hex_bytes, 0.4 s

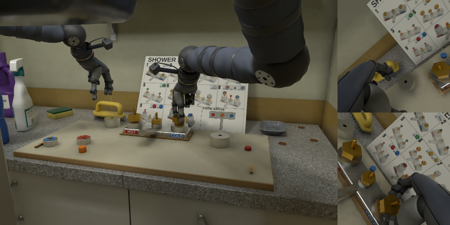R 32 250 880, 0 100 0, -13 0 99, 35, tips 15 21 124, 24 71 125, 7 71 125, -10 43 56, -22 41 51. L -234 180 939, 0 100 0, -31 0 -95, 72, tips 15 -3 124, 24 -90 125, 6 -90 125, -10 -40 66, -22 -39 59. Camera 335, 0 26 97, 100 1 0

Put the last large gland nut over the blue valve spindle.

8008018158008008009EE7E76DC8448128AB8268078918278008008008008008008008008008008008003ED800800800800800800800800800800800800800800800
